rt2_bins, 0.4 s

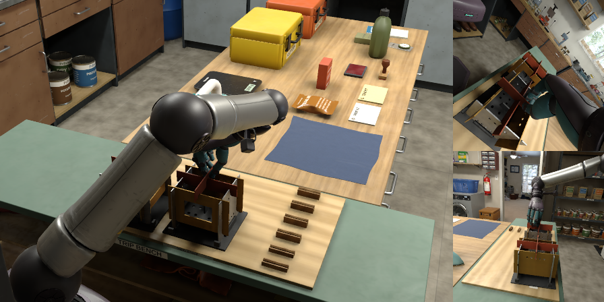R 543 -32 153, 5 13 -99, -32 94 11, 0, tips 15 39 124, 20 52 126, 4 51 123, -13 47 122, -27 49 109. Base. Camera -379 -576 886, 75 40 -53, 49 -87 2

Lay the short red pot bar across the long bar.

0 128 129 123 128 128 128 255 128 128 128 128 128 128 128 128 128 128 128 128 128 128 128 128 128 128
